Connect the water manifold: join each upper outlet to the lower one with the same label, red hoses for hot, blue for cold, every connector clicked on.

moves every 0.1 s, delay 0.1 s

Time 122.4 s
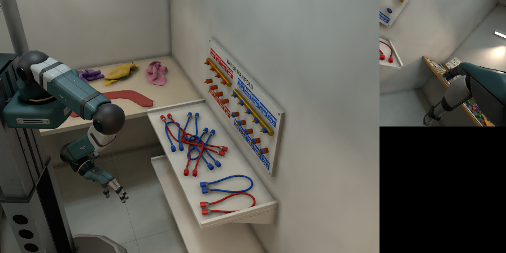C536 R433770511540588475570453446096t515488623i521606624m504606625e441674501

hold
R500501500
R500505500e500505500
R500511500e500511500
R500516500e500516500
R500520500e500520500
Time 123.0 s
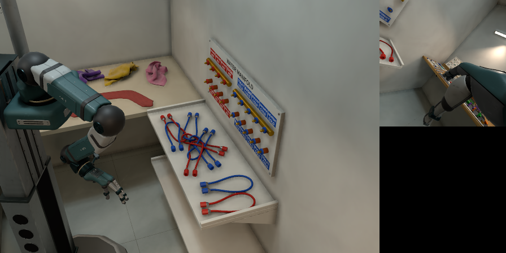C536 R433773511540588475570453446096t515488623i521606624m504606625e441676501

R500524500e500523500
R500526500e499526501
R500524500e500523500
R500521500e500521500
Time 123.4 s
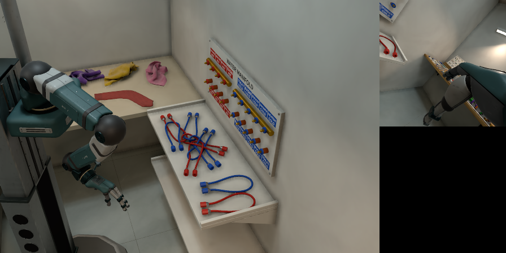C536 R433783511540588475570453446096t515488623i521606624m504606625e440686501

R500520500e500520500
R500519500e500520500
R500521500e500521500
R500520500e500520500
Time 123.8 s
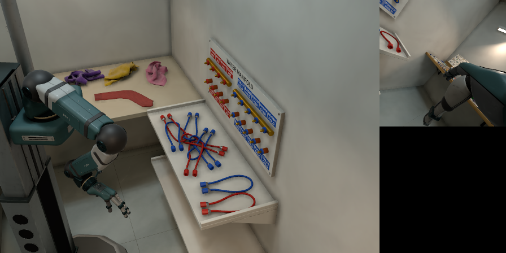C536 R433791511540588475570453446096t515488623i521606624m504606625e440695501

R500519500e500519500
R500519500e500519500
R500519500e500519500
R500519500e500519500
